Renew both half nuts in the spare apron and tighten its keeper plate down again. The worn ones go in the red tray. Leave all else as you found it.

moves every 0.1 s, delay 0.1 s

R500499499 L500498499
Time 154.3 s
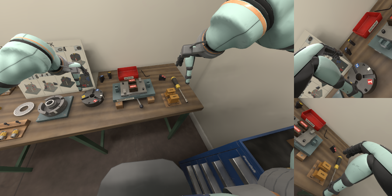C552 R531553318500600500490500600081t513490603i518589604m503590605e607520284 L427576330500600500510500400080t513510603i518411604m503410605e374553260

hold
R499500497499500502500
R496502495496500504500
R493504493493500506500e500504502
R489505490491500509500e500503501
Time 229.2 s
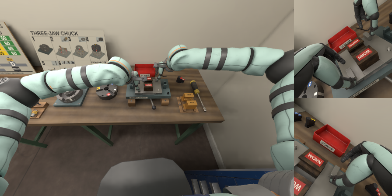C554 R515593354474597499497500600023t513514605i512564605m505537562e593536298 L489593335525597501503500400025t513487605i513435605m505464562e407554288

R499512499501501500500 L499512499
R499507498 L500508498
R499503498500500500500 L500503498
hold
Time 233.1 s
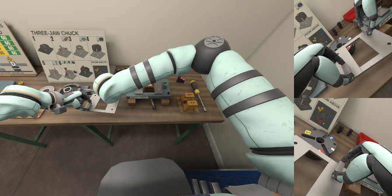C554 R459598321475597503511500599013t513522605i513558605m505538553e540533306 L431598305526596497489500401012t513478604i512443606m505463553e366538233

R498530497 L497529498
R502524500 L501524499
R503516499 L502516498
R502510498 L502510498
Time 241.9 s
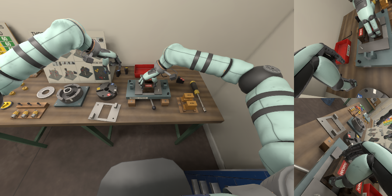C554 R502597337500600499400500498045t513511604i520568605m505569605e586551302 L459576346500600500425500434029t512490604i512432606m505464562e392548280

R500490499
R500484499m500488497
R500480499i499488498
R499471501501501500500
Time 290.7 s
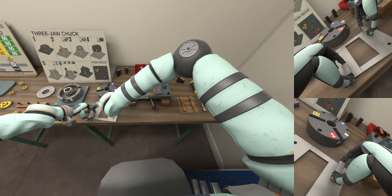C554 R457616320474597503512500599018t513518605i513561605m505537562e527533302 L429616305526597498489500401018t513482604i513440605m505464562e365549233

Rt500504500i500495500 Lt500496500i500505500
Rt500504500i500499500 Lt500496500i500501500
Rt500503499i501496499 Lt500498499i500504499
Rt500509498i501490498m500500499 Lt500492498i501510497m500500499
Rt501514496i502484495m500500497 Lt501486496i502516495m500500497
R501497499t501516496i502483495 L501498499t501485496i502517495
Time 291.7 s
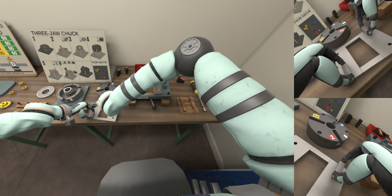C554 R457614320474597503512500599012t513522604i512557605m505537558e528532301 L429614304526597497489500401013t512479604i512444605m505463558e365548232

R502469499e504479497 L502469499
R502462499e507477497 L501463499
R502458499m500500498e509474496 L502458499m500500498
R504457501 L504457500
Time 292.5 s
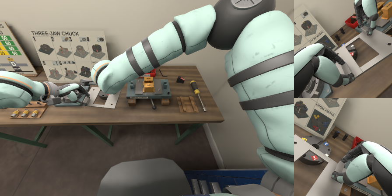C554 R464586324474597503510500599013t513521604i512556605m505537553e539513300 L436585308525597498490500400013t513479604i512444605m506463553e367535234

R538498521500498500500 L539496519
R538498520501497500500 L539497518501498500500
R538498519501497500500 L539496516501497500500
R538498518500498500500 L539496516501497500500
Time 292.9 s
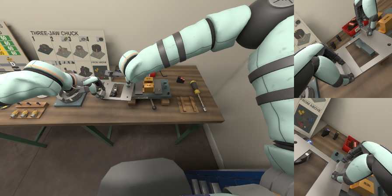C554 R479585333474597502506500600013t513521604i512556605m505538553e556513301 L452584316526597498494500400013t513479604i512444605m506462553e373546255

R538498519500498500500 L539497517501497500500
R538498520500498500500 L539497517
R538499520500498500500e531504494 L538497518500498499500
R537499520500498500500 L538497518500497499500
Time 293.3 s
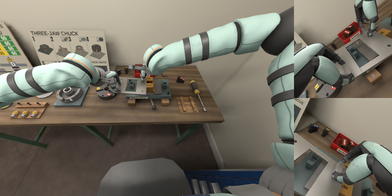C554 R496586343474596500503500600013t513521604i512556605m505538553e573517301 L469584324525597499497500400013t513479604i512444605m506462553e386550273

R535498519500498499500 L537497516501497500500
R534497517500498499500 L534497515501497500500
R528498514501498500500 L528498513
R521499511 L521498510
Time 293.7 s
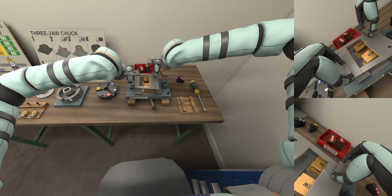C554 R511586351474597499499501600013t513521604i512556605m505538553e585518297 L485583332525597500502500400013t513479604i512444605m506462553e401550286

R512501505500499500500 L511501505501499499500
R504503501 L503504501
R500502499 L499503499
hold
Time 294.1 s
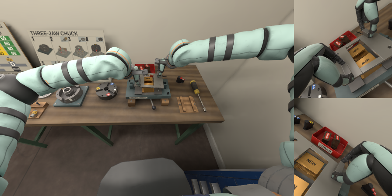C554 R515588354474597499498500600013t513521604i512556605m505538553e589520296 L490585335526597501502500400013t513479604i512444605m506462553e407552289

hold
hold
R499499500 L499498499
R498501501 L499500499
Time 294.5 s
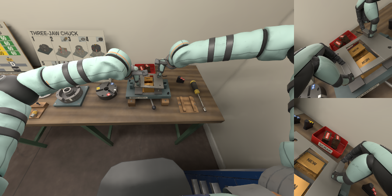C554 R515588354474597499498500600013t513521604i512556605m505538553e589521296 L490586335526597501502501400013t513479604i512444605m506462553e407552289

R498502500 L499501499
R499501499 L499501498
R500500498 L499500498
R500500498 L499500498
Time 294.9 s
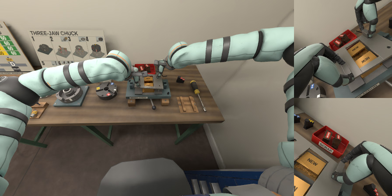C554 R515590354474597499498501600013t513521604i512556605m505538553e589522297 L490587335526597501503500400013t513479604i512444605m506462553e407553289

hold
R498498498 L498498498
R498497498
R498497499 L497498498
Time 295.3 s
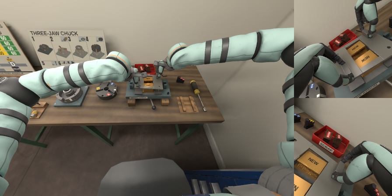C554 R514590354474597499498500600013t513522604i512556605m505538553e588522297 L489588335526597501503500400013t513479604i512444605m506462553e407554288

L498500498
L498501499
R500498498 L499503499
R500500498 L499504498
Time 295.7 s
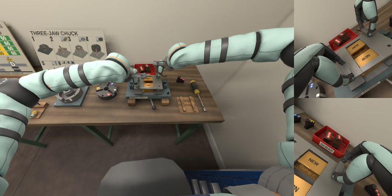C554 R514590355474597499498500600013t513521604i512556605m505538553e588522297 L489589335526597501502500400013t513479604i512444605m506462553e406554288

R500503498 L500505498
R500505498 L500506498
R500506499 L500506498
R500506499 L500506499
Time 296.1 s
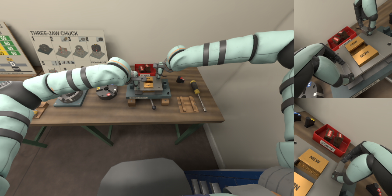C554 R514593354474597499498500600013t513521604i512556605m505538553e588524298 L489593335526597501503500400013t513479604i512444605m506462553e406557288

R501505498 L500505499
R500505498 L500504498
R500504498 L500503498
R500502499 L499503498
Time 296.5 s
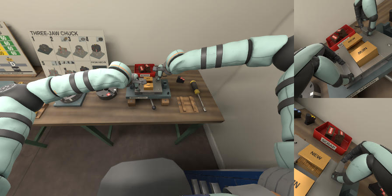C554 R514597354474597499498500600013t513522604i512557605m505538553e588526298 L489596335526597501503501400013t513479604i512444605m506462553e407559287

R500501499 L499502498
R500500498 L500500498
R500499498
L499498499
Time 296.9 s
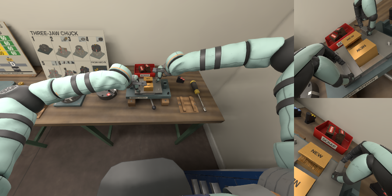C554 R514598354474597499498500600013t513521604i512556605m505538553e588527299 L489598335526597501503500400013t513479604i512444605m506462553e407560287

hold
hold
R500499499500499500500t501513497i502488497 L500498499500499500500t500489497i502513496
R500499499500498500500t501504499i501496499 L500498498500498500500t500496499i501504499
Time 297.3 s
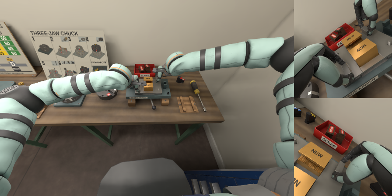C554 R514598355474597499498500600013t513521604i512556605m505538553e588527299 L489598335526597501503501400013t513479604i512444605m506462553e406561287

R500498499500500500500t500499500i500501500 Lt500501500i500499500
R500497499t500499500i500501500 L500497499500501500500t500501500i500499500
R500491498500501500500t500498500i500502500 L500493499t501502500i500498500
R500484498t500498500i500502500e498489498 L499489499t500502500i500498500
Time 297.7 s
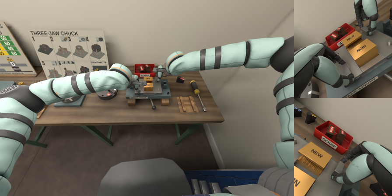C554 R514598355474597499497500600016t513519605i512558605m505538553e588527299 L489598335526597501503500400016t512481604i512442605m506462553e407560287

R500479498t500496500i500505500m500500501 L499487499t500504500i500495500m500500501
R500477497500499499500i500504500m500499505 L500485498i500496500m500501505
R503482494501495498500t500498500m500499506 L500483499t500502500m500501506
R506489489502489497500m500499506 L499483501500501501500m500501506
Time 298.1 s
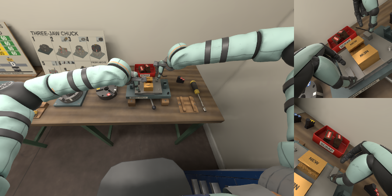C554 R515589354475597499496500600021t513516605i512563606m505537556e588522297 L489592335526597501503500400021t512484604i512437605m506463556e407557288

R509495486502486496500m500500505 L496487505500503503500m500500505
R510498484502485495500 L493491510501506504500
R509498484502484495500 L490495514501508505500
R509498484502484495500i500499500 L487497517501509506500
